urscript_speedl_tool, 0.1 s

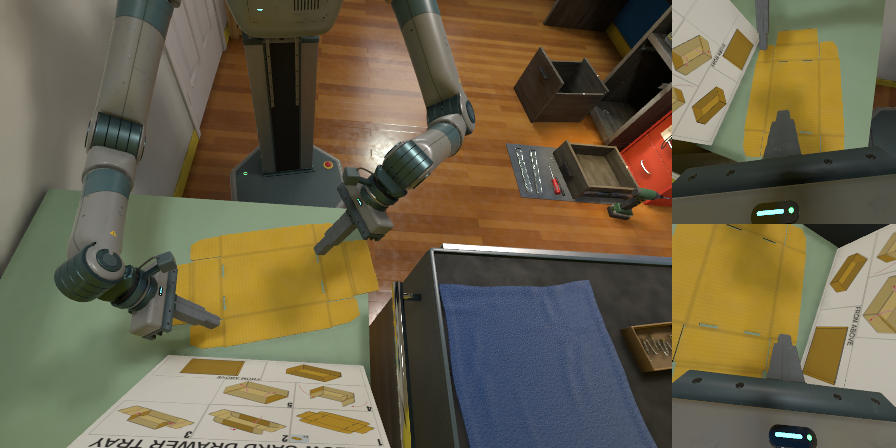R -193 744 173, 53 84 -8, 19 -20 -96, 0. L 31 665 315, -54 80 -28, -38 6 92, 0. Base. Camera 1583, 8 87 49, 100 -9 0

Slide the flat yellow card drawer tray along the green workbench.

speedl(in_tool([-0.003, 0.000, -0.001, 0.00, 0.00, 0.00]), a=5) # right
rq_move(255) # right
speedl(in_tool([0.009, -0.011, 0.209, -0.37, -0.26, 0.30]), a=5) # left
rq_move(255) # left
set_base([0.000, 0.000, 0.00])
